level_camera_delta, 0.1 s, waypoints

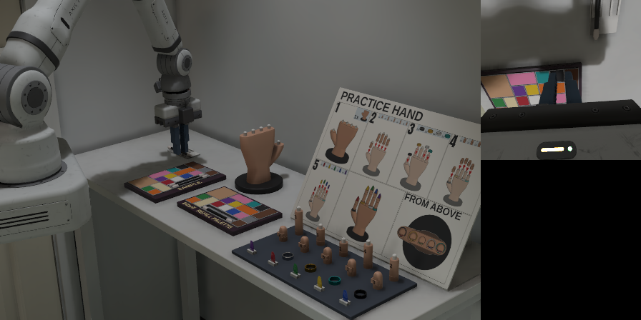R -176 679 1885, 0 100 0, 77 0 63, 12. Base. Camera 737, -1 35 93, 100 4 0

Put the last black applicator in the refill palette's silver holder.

R492502559501502500500 B500500500
